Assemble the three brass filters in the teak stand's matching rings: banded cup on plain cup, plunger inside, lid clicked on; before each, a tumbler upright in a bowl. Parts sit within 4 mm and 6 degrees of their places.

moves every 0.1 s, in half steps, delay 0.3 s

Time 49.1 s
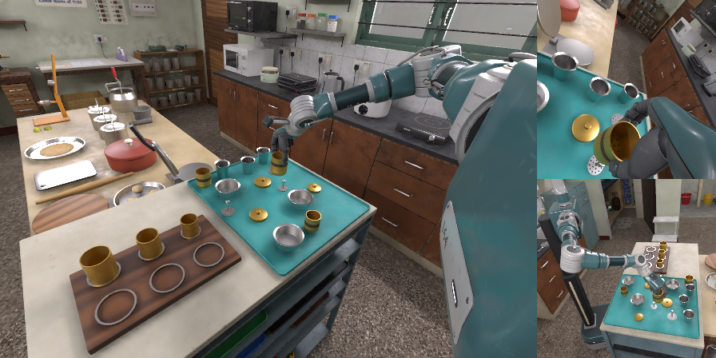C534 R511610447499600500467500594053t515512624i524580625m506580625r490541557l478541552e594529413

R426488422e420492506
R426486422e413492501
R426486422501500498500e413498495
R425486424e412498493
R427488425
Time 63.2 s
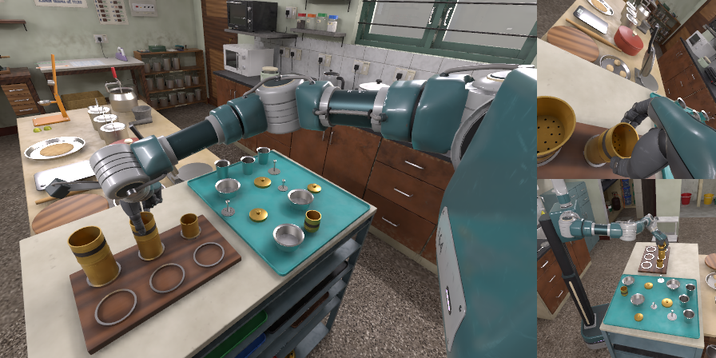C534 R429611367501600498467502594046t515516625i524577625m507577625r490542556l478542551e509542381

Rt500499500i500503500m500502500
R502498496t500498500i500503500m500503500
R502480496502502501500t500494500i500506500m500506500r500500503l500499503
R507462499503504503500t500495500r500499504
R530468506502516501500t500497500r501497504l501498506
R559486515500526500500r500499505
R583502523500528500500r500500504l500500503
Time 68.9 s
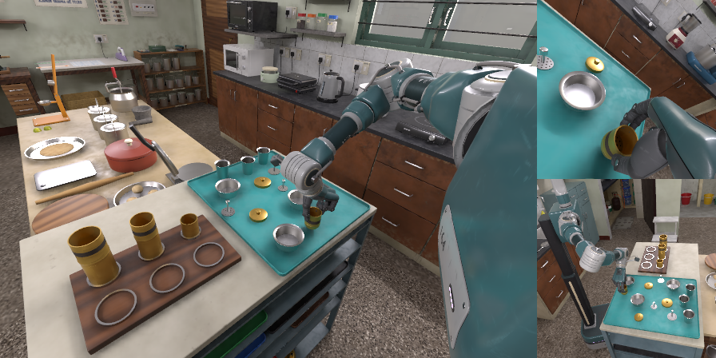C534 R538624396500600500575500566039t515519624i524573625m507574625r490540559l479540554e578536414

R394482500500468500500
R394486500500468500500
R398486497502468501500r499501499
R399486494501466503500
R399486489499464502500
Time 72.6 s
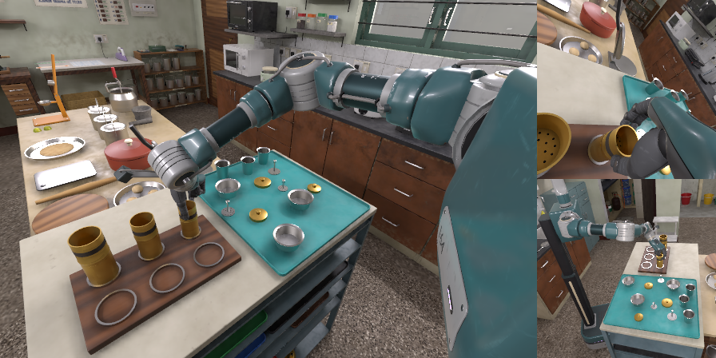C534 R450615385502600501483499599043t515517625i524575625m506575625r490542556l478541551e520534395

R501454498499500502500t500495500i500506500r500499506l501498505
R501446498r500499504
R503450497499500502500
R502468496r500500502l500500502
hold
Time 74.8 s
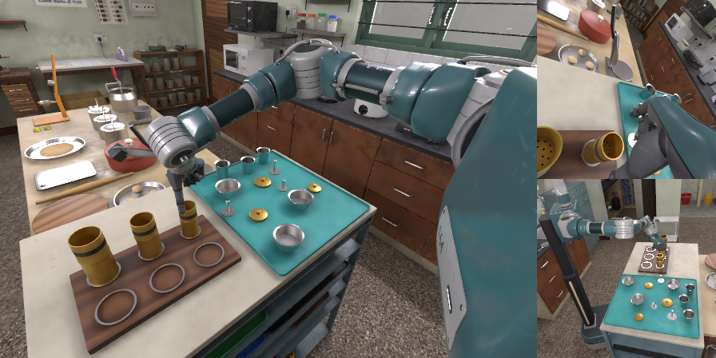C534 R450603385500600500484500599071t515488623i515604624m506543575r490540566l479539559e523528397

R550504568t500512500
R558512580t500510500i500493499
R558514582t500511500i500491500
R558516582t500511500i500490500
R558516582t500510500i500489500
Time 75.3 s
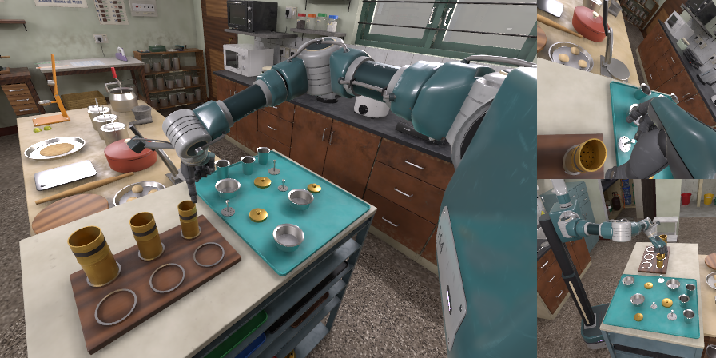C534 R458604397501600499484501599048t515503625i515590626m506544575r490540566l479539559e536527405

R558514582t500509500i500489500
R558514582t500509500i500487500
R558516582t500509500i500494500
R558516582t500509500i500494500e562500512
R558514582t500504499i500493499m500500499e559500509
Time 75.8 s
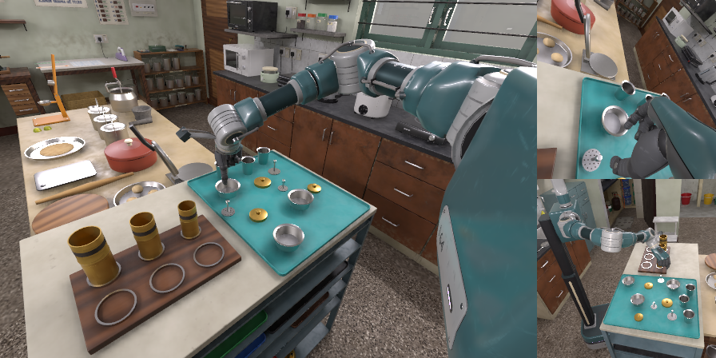C534 R474608420501600499483501599025t515518625i515573626m506544575r490540566l479539559e555529412

R558514582t500501500i500497500m499500500e558502506
R559514582t500503499i500496499m499500500e552506504
R558514582t500502500i500501500m500500501e547506502
R558516582499500502500e536506502
R558516582
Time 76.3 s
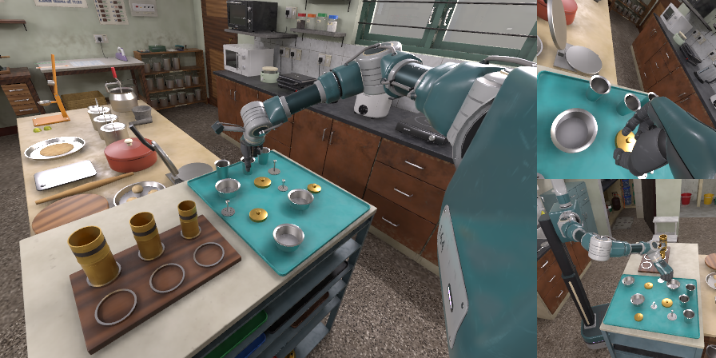C534 R490613443501600499483501599012t515527624i515564626m506543574r490540566l479539559e571529415

R556512581
R556514581m500500499
R548512569
R536508549
R522502526
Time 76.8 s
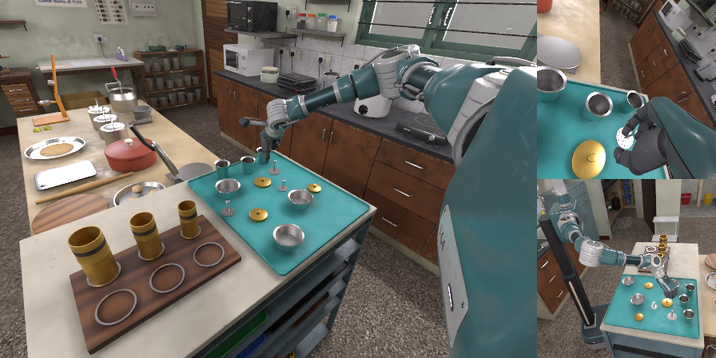C534 R505617466500600499483501599010t515529624i515564625m506544575r490540566l479539559e580531414

R510500508
hold
hold
hold
R502500496
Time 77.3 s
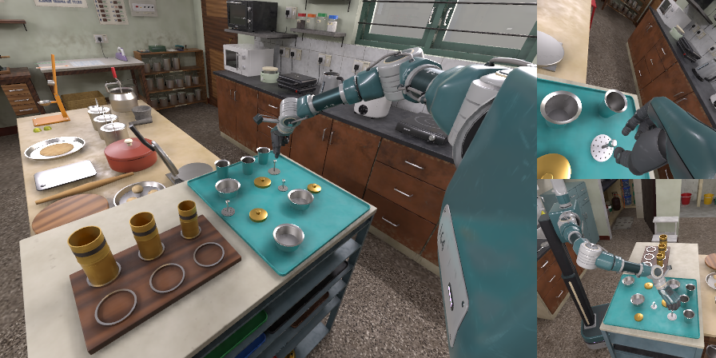C534 R512619476500600499483501599010t515529624i515564625m506544574r490540566l479539559e581532414

R501514498
R500528500502500501500
R498534499
R501532498
R501518498
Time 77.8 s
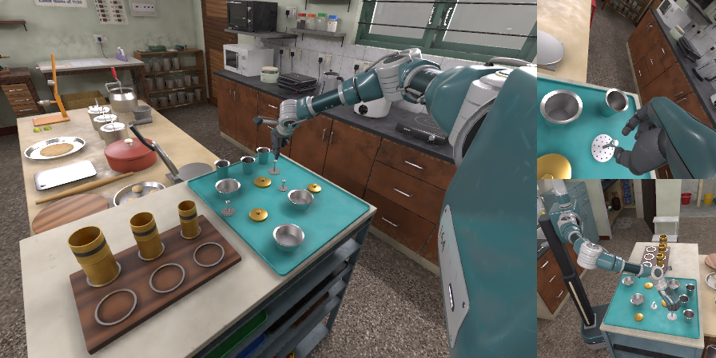C534 R512622476500600500483500599010t515529624i515564625m506544574r490540566l479539559e579533414

hold
hold
hold
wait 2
R502496496
hold
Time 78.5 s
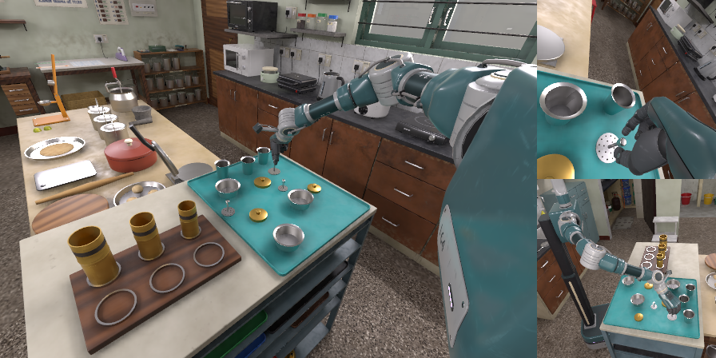C534 R512627477500600500483500599010t515529624i515564625m506544574r490540566l479539559e577535414

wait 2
Rt499505500i500495500
hold
Rt500505500i501495500
Rt501504500i501495500
Rt500504500i500495500
Rt500502499i500497499
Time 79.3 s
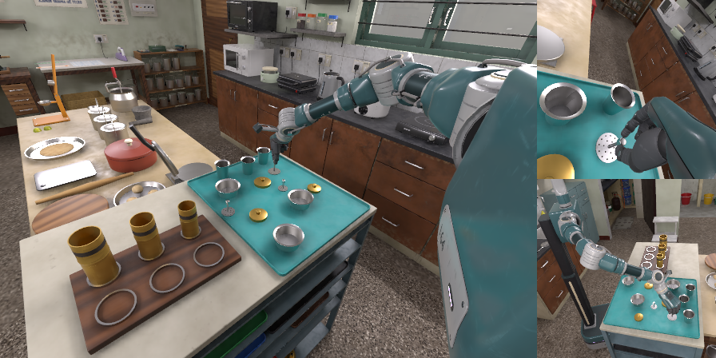C534 R512627477500600500483500599003t515533624i516560626m506543574r490540566l479539559e577535414

Rt501506498i501494497m500500498r500500498l500500498
Rt501507497i501493497m500500497r500500497l500500497
R500486496t501508498i501493498m500500497
R499462493501500498500m500500497r500500497l501500497
R485450474501498498500m500500497r500500497
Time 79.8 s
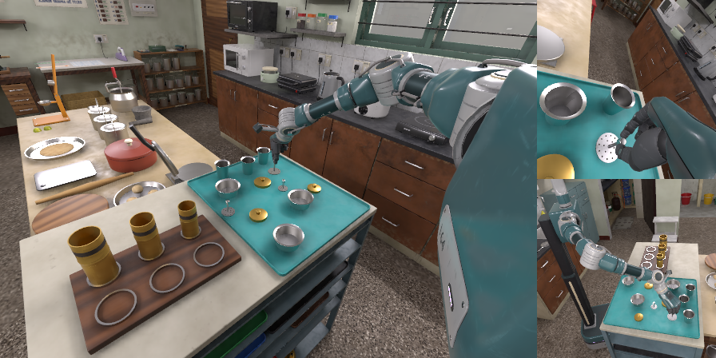C534 R512627477500600500483500599001t515534624i516558625m506544572r490540564l479539558e577535414

R459452442500494500500i501492498m500500497l501501498
R441460422500494500500m500500497r500500497l500501498e484484502
R435468415500494500500e469486502
R433472415500494500500m500500497r500501498l500501498
R433472415500494500500
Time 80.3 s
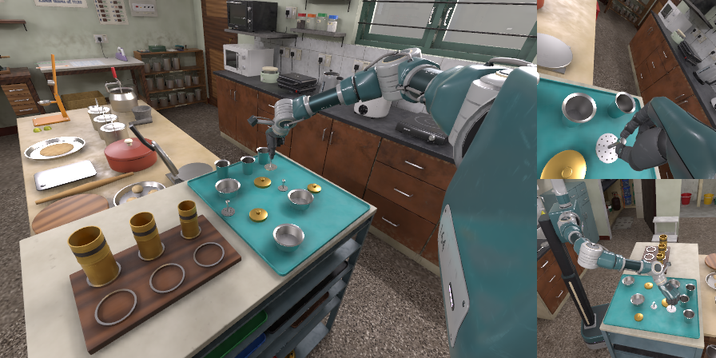C534 R504616467500600500480500598001t515535624i516558626m506544568r490540560l479540554e579531415

R436470414500494500500
R436470414500494500500r499501499
R435472415500494500500
R433472415498494499500
R433472415498494499500
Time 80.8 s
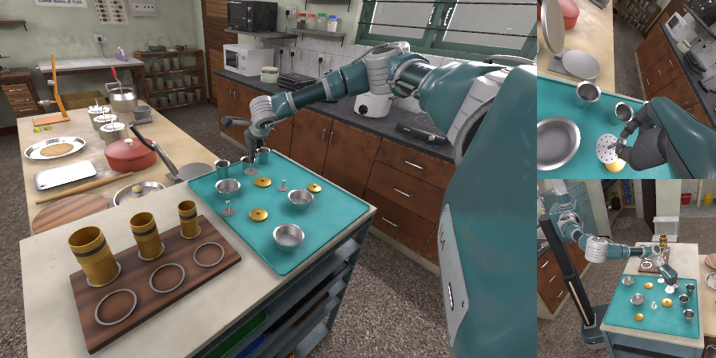C534 R486609445500600501475499597001t515534624i516557626m507544565r490541558l479541552e569528414

R435472415500494500500e432484486
R436472414500494500500
R436470414500494500500
R435472415500494500500
R435472415500492500500
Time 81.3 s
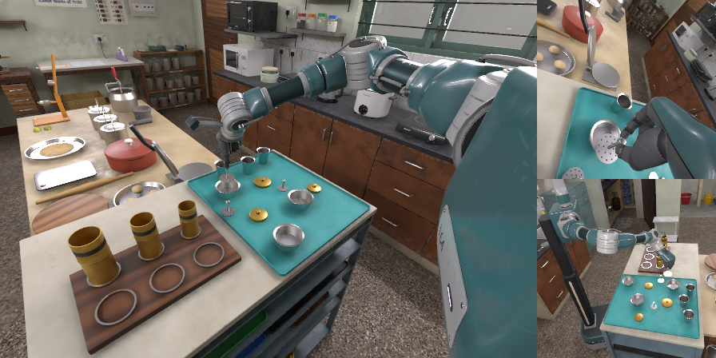C534 R467602422500600500470500595001t515534624i516557626m507544565r490542557l479541552e552525411

R435472415500492500500
R435472415500494500500
R436472414500494500500
R436472414500494500500
R435472415500494500500
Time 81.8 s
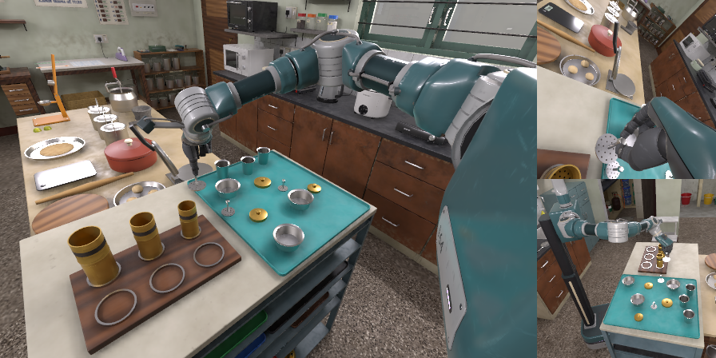C534 R449595400500600500464500593001t515534624i516557626m507544565r490542557l479541552e533523403

R433472415500494500500
R435472415500494500500
R435472415502494501500
R435472415502494501500
R434472413499494502500
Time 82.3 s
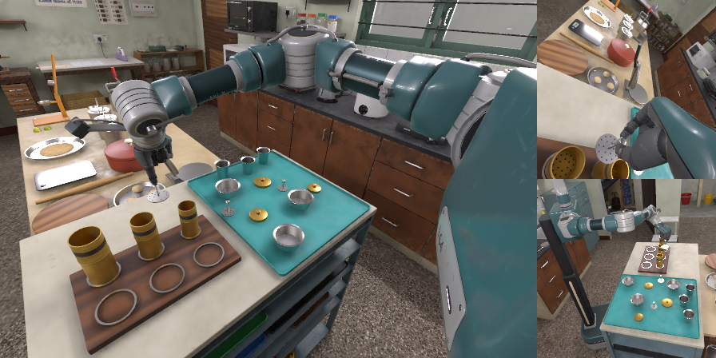C534 R430587378501600500459500591001t515534624i516557626m507544565r490542557l479541552e514521389

R434480413499492502500
R435492415500492500500
R448510431500494500500
R471528456501496503500
R489530480501496503500
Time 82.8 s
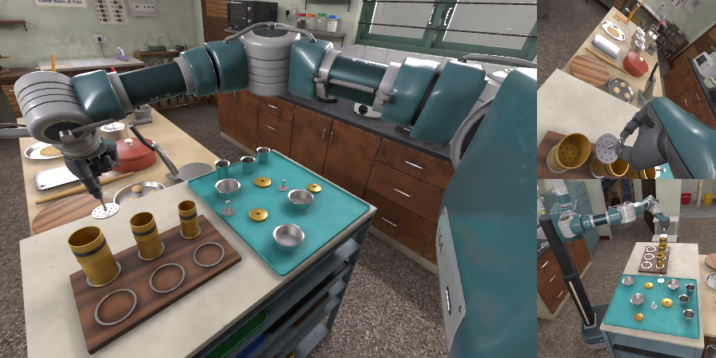C534 R412582355501600500453500588001t515534624i516557626m507544565r490542557l479541552e499522367

hold
R502502501
R503498499
hold
R502502496t499507498m500501499
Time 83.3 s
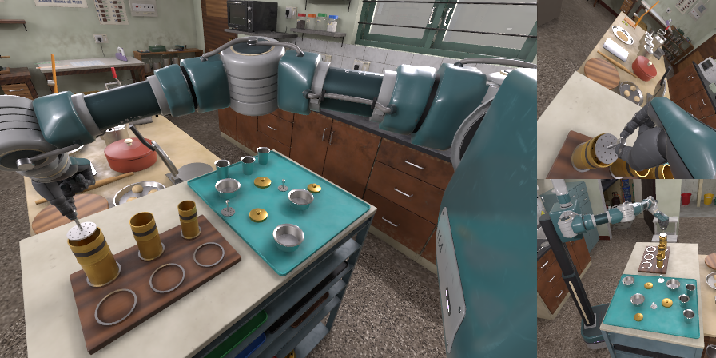C534 R407587350500600500451500587001t515534624i516557626m507544565r490542557l479541552e496525360

R501510498
R503516497
R503518497
R503526497
R503538497
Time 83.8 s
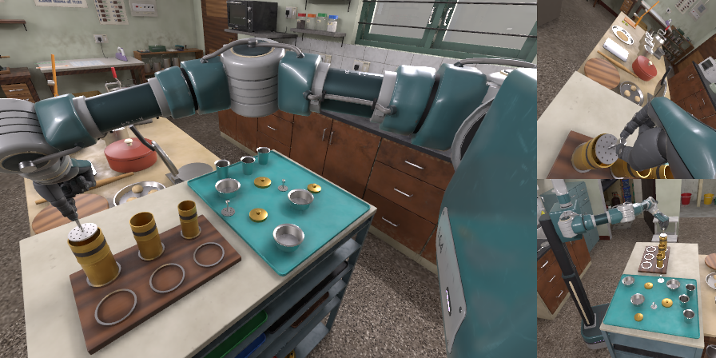C534 R407589350500600500451500587001t514535624i516557626m507545564r490542557l479541552e495526360

R505546498
R505548498e502542496
R505542498t502507498e499542493
R503530497e502536494
R502516496499500502500e502522496
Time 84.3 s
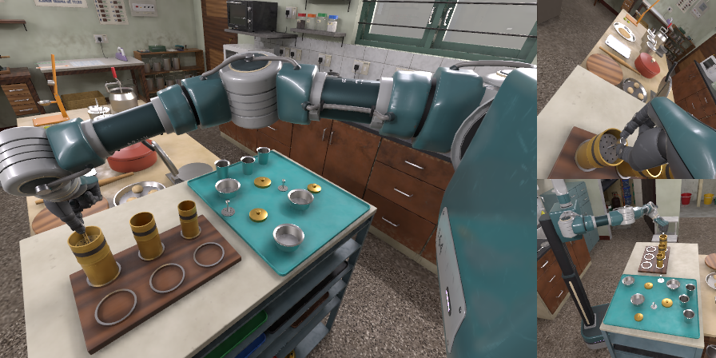C534 R407600349500600500451500587001t514535624i516557626m507545564r490542557l479541552e495533359

R503506497
hold
hold
hold
hold
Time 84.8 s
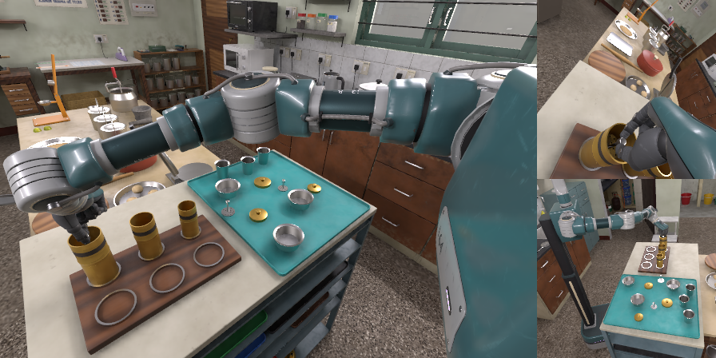C534 R408604349500600500451500587002t515534624i516557626m507545564r490542557l479541552e496537359

hold
R503500499
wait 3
Rt500504499i501496499
R503500499t499500500i500499500
Rt500499500i500501500
Rt500498500i499502500
Rt501498500i500502500
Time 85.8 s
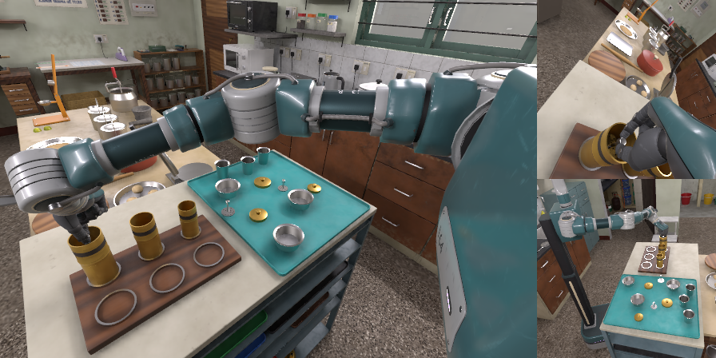C534 R408604350500600500451500587002t514534624i516558626m507545564r490542557l479541552e496538360

R501496498i500502500
R504476500i500503500m500500502r500500502l500500502
R512460507t500501500m500499505l500498503
R538468533i500501500m500500504r500499506l500499505
R565486559m500499506
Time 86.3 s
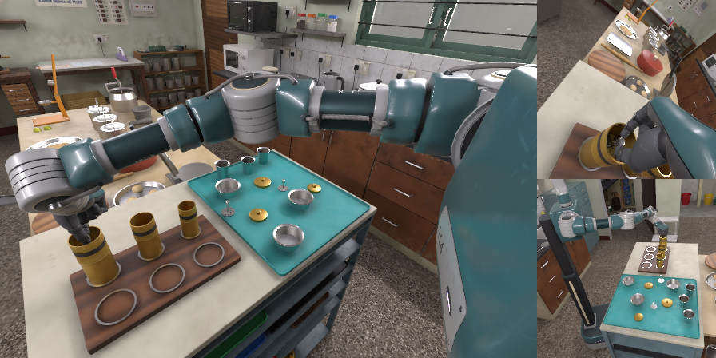C534 R408603350500600500451500587006t515531625i516561626m507545565r490542558l479541553e496537360

R579500575i500499499m500499505r500499505l501500504
R581506578r500500502l500500502
R579508575499500497500m500500502r500500502
R578508573l500500501
R579508571
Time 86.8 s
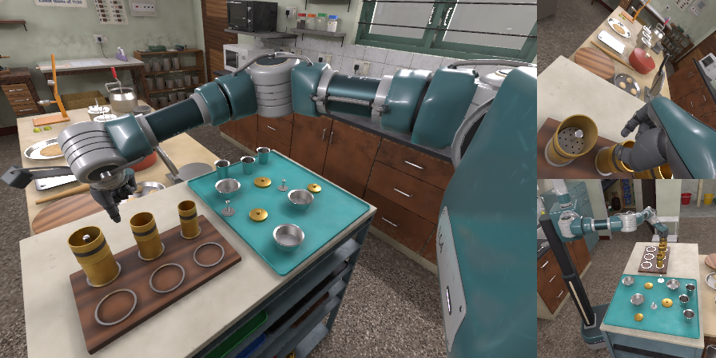C534 R424599365499600500451499587005t515532625i516561625m507543573r490541565l479539559e508532382

R579508571
R578506573
R578506573
R578508573
R578510573
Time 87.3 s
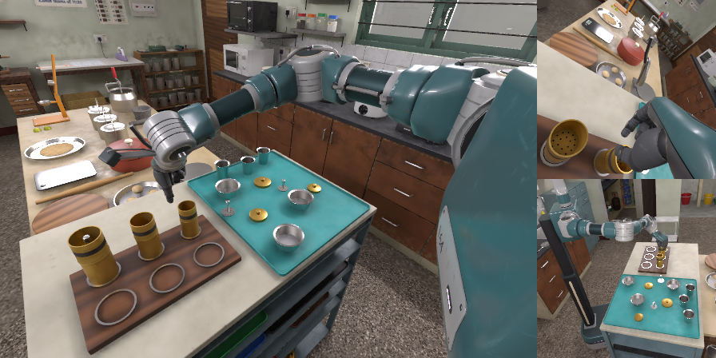C534 R445602385500600500451500587005t515532625i516561625m507544574r490541566l478539560e528530401

R577512572
R574522569
R565546559
R551566544
R531566525
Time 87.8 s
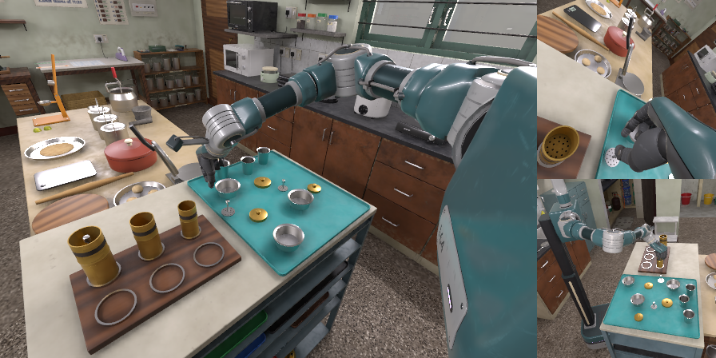C534 R466606406500600500451500587005t515532625i516561625m507544574r490541566l478539560e552531412

R511552509
R503526499
R502506496
hold
hold
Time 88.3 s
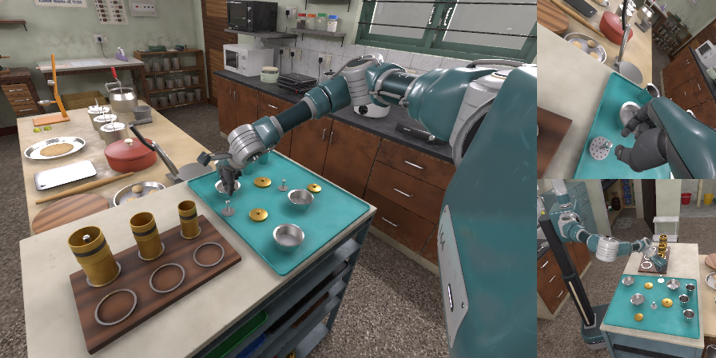C534 R473620413501600500451501587005t515532625i516561625m507544574r490541566l478539560e558536412

R499520497t500497500i499503500
R496540498501500503500i499504500
R497544497t500497500
R499536497
R499520497
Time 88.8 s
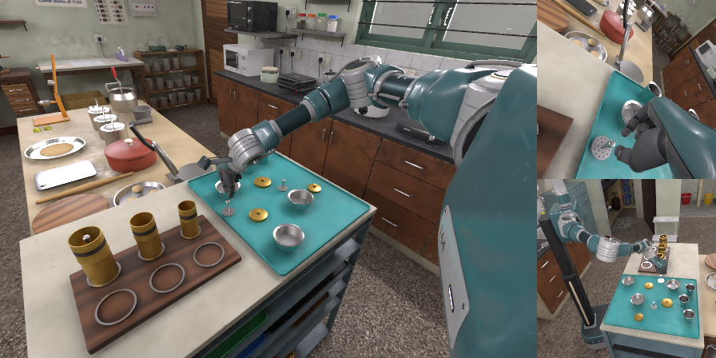C534 R473624413500600500451500587008t515530625i515563625m507544574r490541566l478539560e556538412

hold
R502498496
hold
Rt500504500i500498500
Rt500506500i500496500
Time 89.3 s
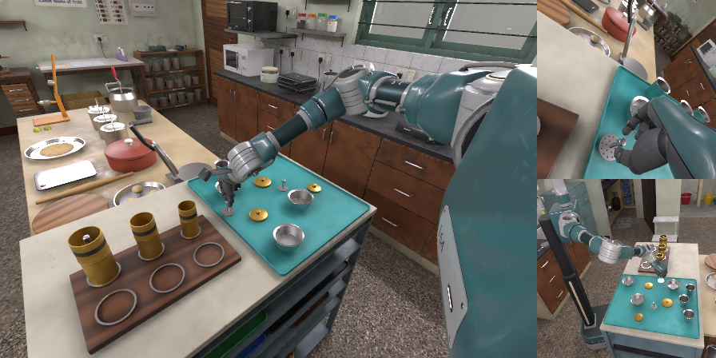C534 R473629413500600500451500587010t515529625i515565625m507544574r490541566l478539560e555541411

Rt500506500
Rt500506500i500496500
Rt500505500i500496500
Rt500501500i500495500
Rt501504498i501496499l501500499
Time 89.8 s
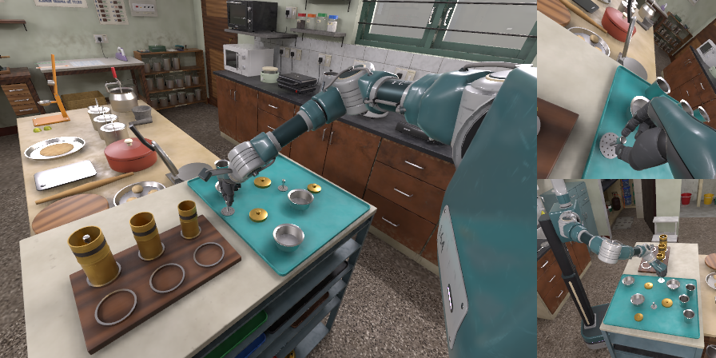C534 R473629413500600500451500587002t515535625i515561625m507544574r490541566l478539560e555541411

Rt501508497i501493497m500500497r500500497l501500497
R501496498t501509497i501495498
R501476498t501509498i501493498m500500497r500500497
R501450498m500500497r500500497l500500498
R498424495498500499500i501492498m500500497l500500498e512462507
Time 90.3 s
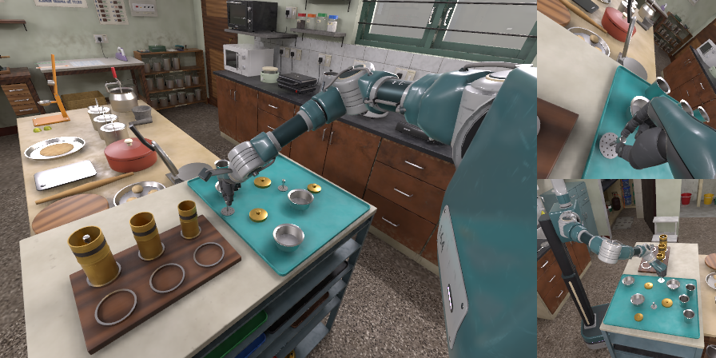C534 R473629413500600500451500587000t515536624i516560625m507544571r490541564l479539557e555541411

R494406489t500508498m500500497r500500497l501501498
R480402475m500500497r500501497l501501498
R466410462
R450428447503500499500m500500497r500501498l500501498
R440446435
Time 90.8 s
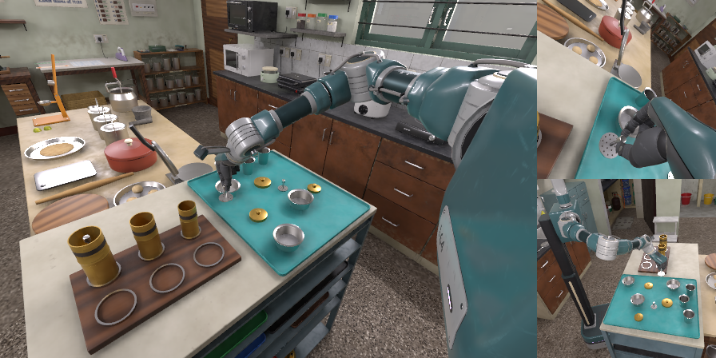C534 R471609410500600499451500587000t515537625i516560626m507544567r490541560l479540554e557532413

R434460428
R431464425
R433468425
R433468425e422488458
R431470425e423486451
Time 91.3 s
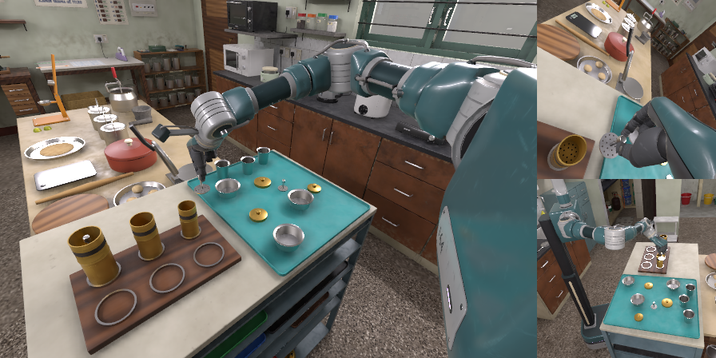C534 R454595394500600500451500587000t515537625i516560626m507544564r490542558l479541552e539527407

R431470425e423488445
R431482425
R436496429
R458518450
R479530472
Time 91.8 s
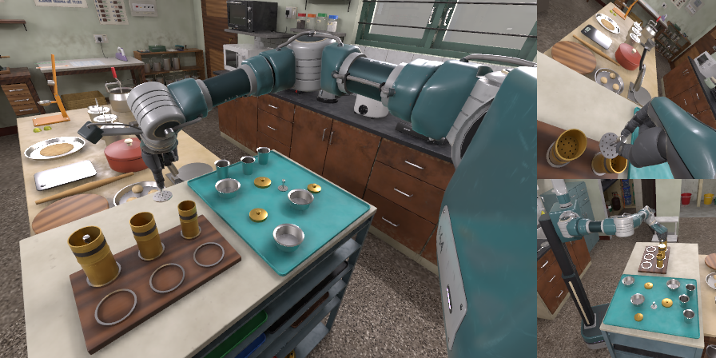C534 R435588374500600500451500587000t515537625i516560626m507544564r490542558l479541552e518524393

R496522490
R501508498
hold
hold
hold
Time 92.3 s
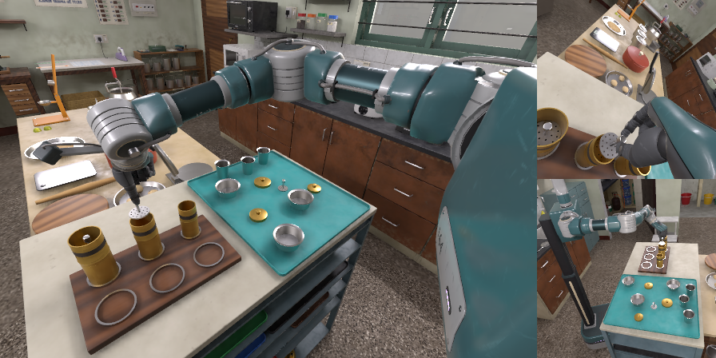C534 R428593368500600500451500587000t515537625i516560626m507544564r490542558l479541552e512527387

hold
R502498496
hold
R500498496
hold
R502500496
hold
R504504495
R506514491
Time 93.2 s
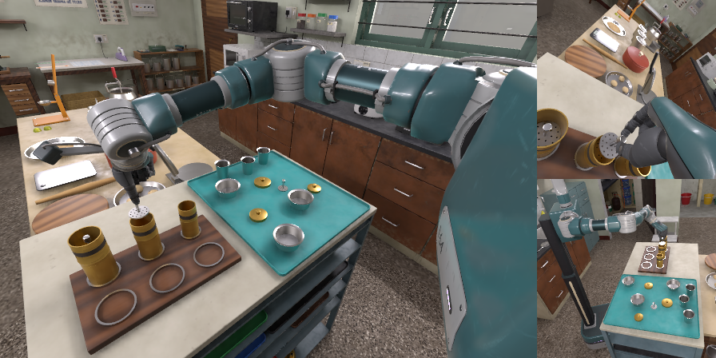C534 R428593368500600500451500587000t515537625i516560626m507544564r490542558l479541552e512527386

R504520491
R503520493
R502522496
R502528496
R502534496
